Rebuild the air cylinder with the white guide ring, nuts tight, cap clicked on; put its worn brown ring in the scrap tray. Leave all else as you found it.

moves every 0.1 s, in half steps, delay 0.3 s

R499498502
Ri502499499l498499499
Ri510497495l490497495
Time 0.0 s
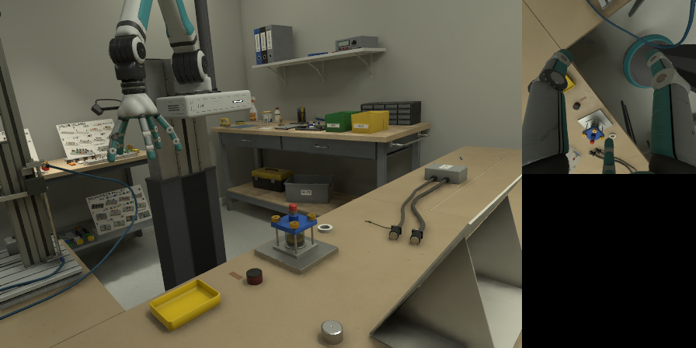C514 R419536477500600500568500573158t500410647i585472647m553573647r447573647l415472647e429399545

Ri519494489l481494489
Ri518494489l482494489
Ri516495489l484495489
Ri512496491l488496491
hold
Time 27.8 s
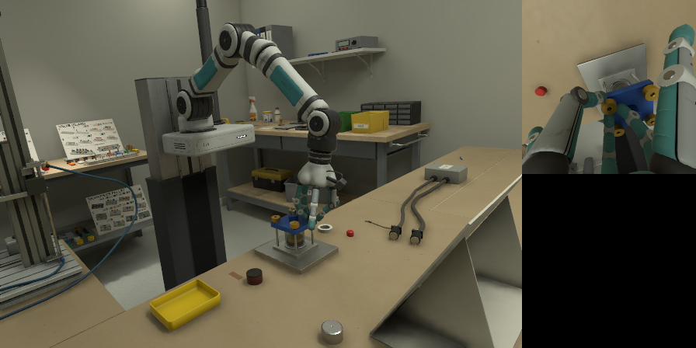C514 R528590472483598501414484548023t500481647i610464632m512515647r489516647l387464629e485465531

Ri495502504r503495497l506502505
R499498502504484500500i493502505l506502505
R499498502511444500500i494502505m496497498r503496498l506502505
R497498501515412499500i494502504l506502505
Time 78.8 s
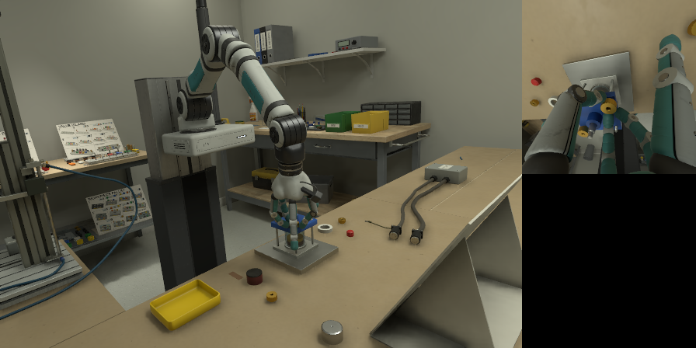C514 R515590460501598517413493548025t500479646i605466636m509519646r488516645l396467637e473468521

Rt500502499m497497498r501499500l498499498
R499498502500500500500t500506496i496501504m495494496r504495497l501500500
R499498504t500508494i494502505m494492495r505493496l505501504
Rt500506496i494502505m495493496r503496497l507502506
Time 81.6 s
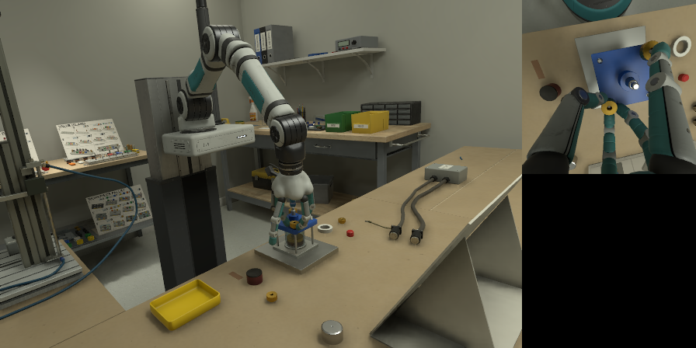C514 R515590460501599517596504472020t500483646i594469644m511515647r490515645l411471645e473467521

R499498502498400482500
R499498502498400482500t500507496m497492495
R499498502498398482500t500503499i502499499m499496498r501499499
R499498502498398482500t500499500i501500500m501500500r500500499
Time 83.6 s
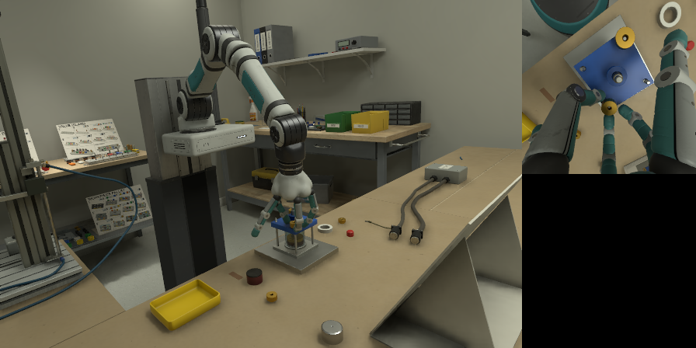C514 R515590460501598517571512430030t500477646i606465635m514520646r486519646l391464632e473468521

R497498501502602518500i503499497
R497498501502602518500i503499497
R497498501500602517500
R499498502500600517500
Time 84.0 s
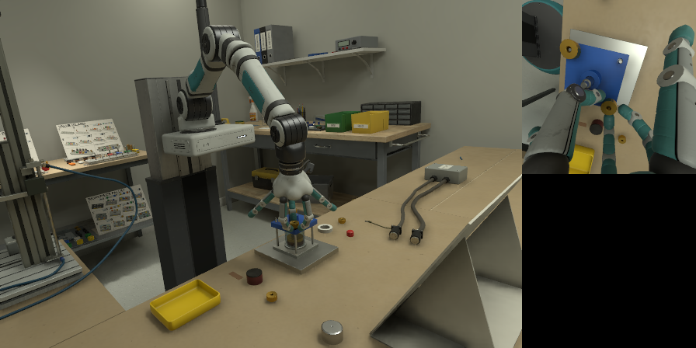C514 R515590460501598517491517402030t500477646i610465632m514519646r486519646l387463629e473468521

R499498502502600518500i503499497
R499498502502602518500
R497498501500602517500
R497498501500602517500i503499497
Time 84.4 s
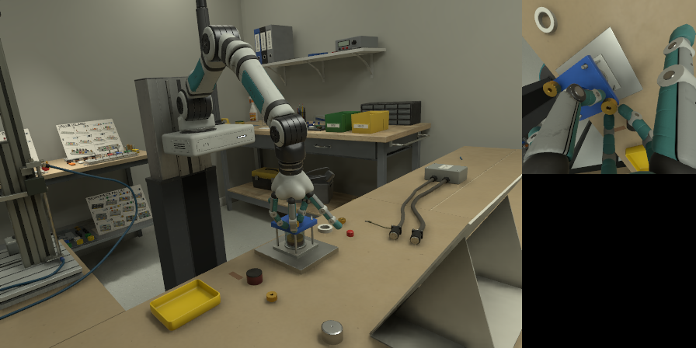C514 R515590460501598517431513429030t500477646i611464631m514519646r486519646l387463629e473468521

R497498501502602518500
R499498502502602518500t500501500i502499498m499499500r501499500
R499498502500600517500t500504500m497496500r502497500
R499498502500598517500
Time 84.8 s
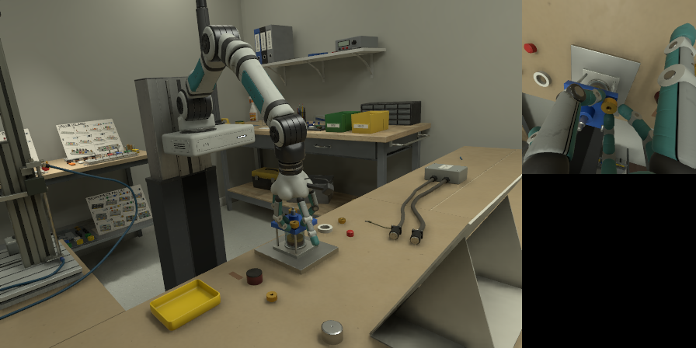C514 R515590460501598518400500508030t500477646i611464631m514519646r486519646l387463629e473468521

R497498501501568513500t500504500m497496500r502497500
Rt500499500m497496500r502497500
R497498501500504500500m499500500r502497501
Rm500501499r501498500
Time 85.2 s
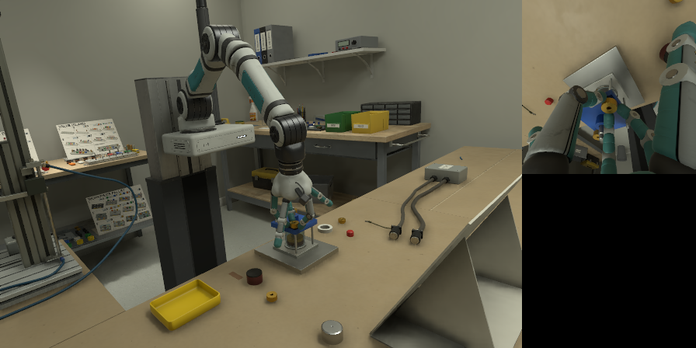C514 R515590460501598517427489567025t500480646i612464630m512516647r488517646l387463629e473467521

R500498500500496500500t500504499i499500500m497497498r501499499
R500500500500464496500t500508497i497501503m496494497r503497497l503501503
R500498500499426487500t500506498i495502505m496495498l506502505
R499498502498404482500t500505498i494502505m497494497r503496497l507502506
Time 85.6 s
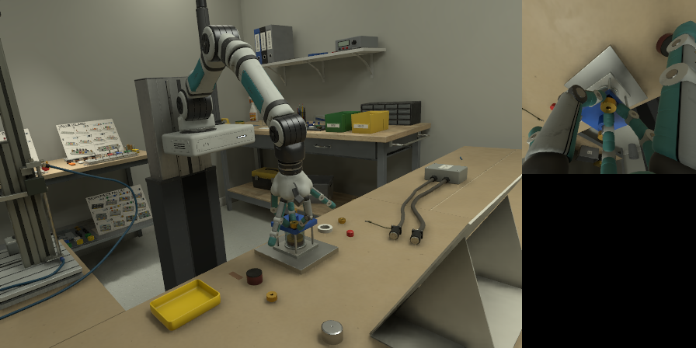C514 R515590460501598518435487575023t500479646i613463630m511515647r489515647l387463629e473468521

R499498502499398480500t500506497i494502505m496493496r504495497l506502505
R500498500499398480500t500507496i494502504m496492496l506502505
R500498500498398482500t500508496i495502504r504495497l506502505
R499498502498398482500i496501503l506502504
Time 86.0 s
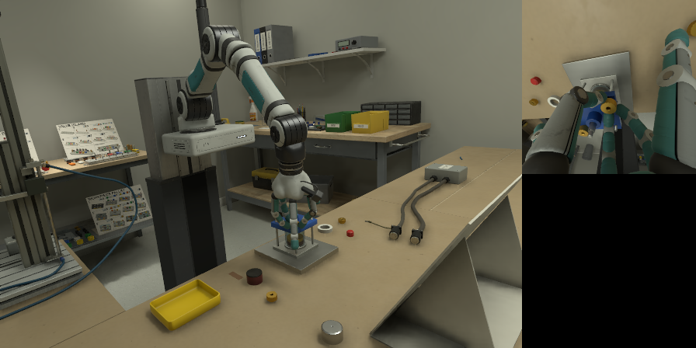C514 R515590460501598517404495529020t500481646i606466635m510515647r489514646l393465634e473468521

R499498502500398483500i495501503r505496497l503501502
R499498502501400481500i499500501
R501498503501400481500l503501502
R499498504499398480500i499501501m498492497r504497498
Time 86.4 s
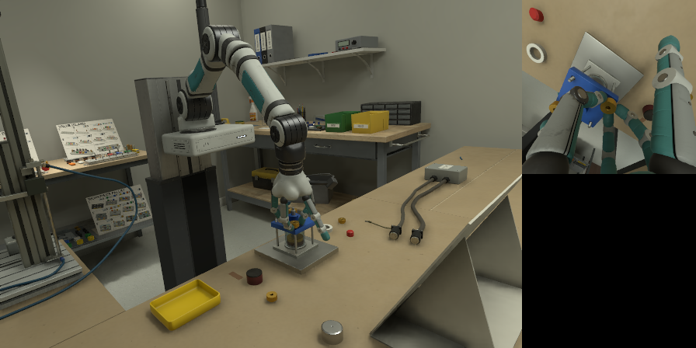C514 R515590460500599517411508454020t500481646i601467640m509515646r489513646l400467640e473468521

R500498504499398480500t500509495i499501501m501490496
R501498503501398481500i500500499m505487497r503498499
R501498503500398483500t500510495m508485497r501498499
R503496503499398480500t499510495r503496498
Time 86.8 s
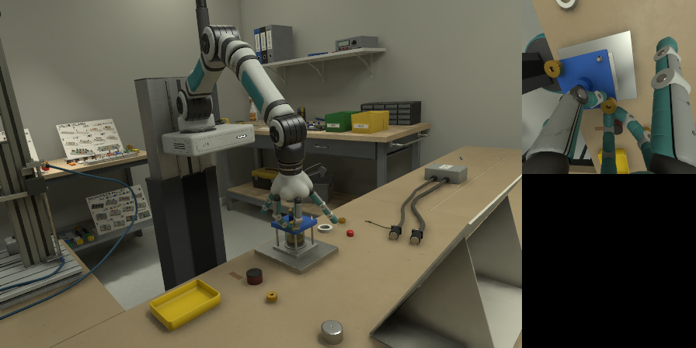C514 R515590460501599517469516406020t500480647i599468641m504518646r490513645l403468642e473468521

R507496505499396480500t500508496m505489498
R509496505501396481500r505498498
R508494507501398481500t500507497m507490499
R505496508501398481500
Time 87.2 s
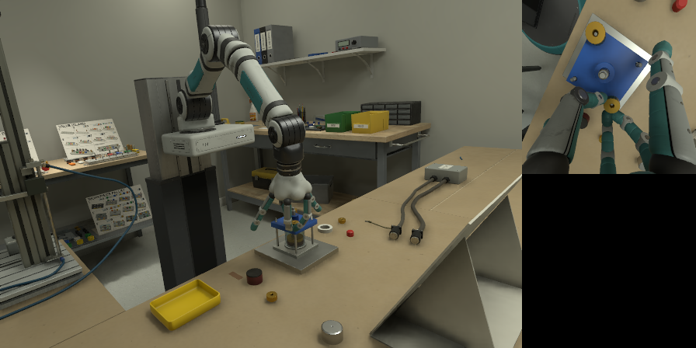C514 R514590459501599517544515412017t500483646i595469643m498518644r488510644l404468642e473468521

R503496510500398483500
R503496510500398483500
R503496510501398481500
R500498511501398481500
